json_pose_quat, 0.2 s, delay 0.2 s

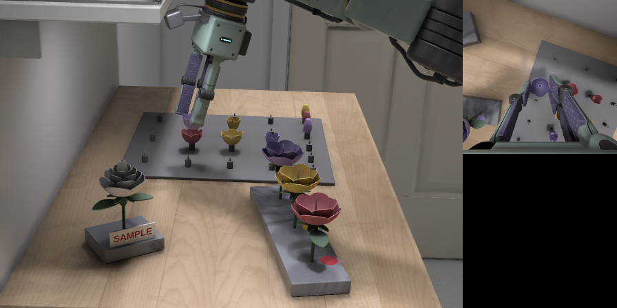R 763 22 953, 26 8 -96, 30 -95 0, 34. Base. Camera 702 1134 1327, 0 -93 -37, -100 -1 3
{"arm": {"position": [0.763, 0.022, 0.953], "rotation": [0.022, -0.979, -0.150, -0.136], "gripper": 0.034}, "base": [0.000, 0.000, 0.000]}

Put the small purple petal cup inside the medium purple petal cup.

{"arm": {"position": [0.704, 0.082, 0.999], "rotation": [0.027, -0.972, -0.192, -0.135], "gripper": 0.032}}
